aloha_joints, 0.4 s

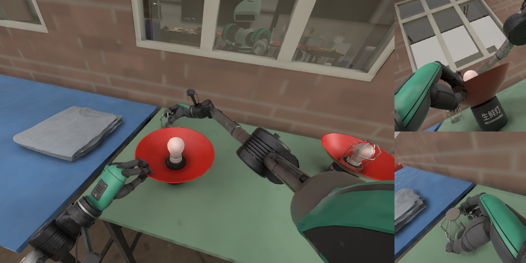R joints 71 30 -41 30 105 -42 0, 766 -294 71, 25 78 -58, 95 -31 -1, 68, tips 15 2 125, 21 82 125, 4 87 126, -13 82 122, -27 84 110. L joints 35 32 -56 103 -9 21 55, 460 -106 116, 29 -88 -38, -21 33 -92, 0, tips 15 -42 123, 24 -51 125, 6 -54 124, -10 -43 56, -22 -42 51. Torso joints 206. Base. Head -32 28. Camera 154 -48 488, 66 -46 -60, -52 -85 9
[0.610, 0.563, -0.973, 1.793, -0.154, 0.361, 0.953, 0.00, 0.015, -0.042, 0.123, 0.024, -0.051, 0.125, 0.006, -0.054, 0.124, -0.010, -0.043, 0.056, -0.022, -0.042, 0.051, 1.231, 0.521, -0.713, 0.518, 1.831, -0.728, -0.004, 0.70, 0.015, 0.002, 0.125, 0.021, 0.082, 0.125, 0.004, 0.087, 0.126, -0.013, 0.082, 0.122, -0.027, 0.084, 0.110, 0.206, 0.000, 0.000, 0.000, -0.553, 0.494]

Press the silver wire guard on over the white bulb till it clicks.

[0.604, 0.560, -0.968, 1.791, -0.154, 0.367, 0.948, 0.00, 0.023, -0.079, 0.101, 0.016, -0.025, 0.110, 0.004, -0.031, 0.108, -0.010, -0.043, 0.055, -0.022, -0.042, 0.051, 1.221, 0.575, -0.731, 0.630, 1.799, -0.727, 0.100, 0.53, 0.016, 0.020, 0.125, 0.021, 0.071, 0.124, 0.004, 0.080, 0.124, -0.012, 0.078, 0.122, -0.027, 0.082, 0.110, 0.206, 0.000, 0.000, 0.000, -0.552, 0.494]
